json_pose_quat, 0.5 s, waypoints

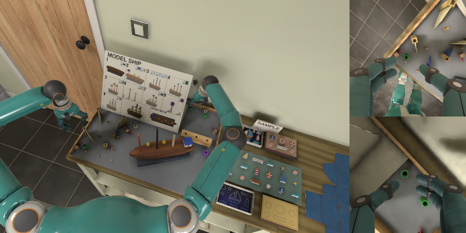R 693 -345 892, 23 13 -96, 49 -87 0, 29, tips 0 -24 145, 12 23 147, -12 22 146. L 487 220 984, 1 0 -100, 35 -94 0, 40, tips 0 29 146, 12 -28 147, -12 -27 147. Base. Camera -24 -144 1839, 55 -8 -83, -2 -100 8
{"right": {"position": [0.693, -0.345, 0.892], "rotation": [0.034, -0.958, -0.252, -0.131], "gripper": 0.029, "thumb": [0.000, -0.024, 0.145], "index": [0.012, 0.023, 0.147], "middle": [-0.012, 0.022, 0.146]}, "left": {"position": [0.487, 0.220, 0.984], "rotation": [0.000, 0.984, 0.176, 0.003], "gripper": 0.040, "thumb": [0.000, 0.029, 0.146], "index": [0.012, -0.028, 0.147], "middle": [-0.012, -0.027, 0.147]}, "base": [0.000, 0.000, 0.000]}

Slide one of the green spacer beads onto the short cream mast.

{"right": {"position": [0.699, -0.329, 0.864], "rotation": [0.035, -0.958, -0.250, -0.135], "index": [0.012, 0.023, 0.146], "middle": [-0.012, 0.023, 0.146]}, "left": {"position": [0.487, 0.220, 0.985], "rotation": [0.000, 0.985, 0.171, 0.003], "thumb": [0.000, 0.029, 0.145], "index": [0.012, -0.027, 0.146], "middle": [-0.012, -0.027, 0.146]}, "base": [0.000, 0.001, -0.001]}
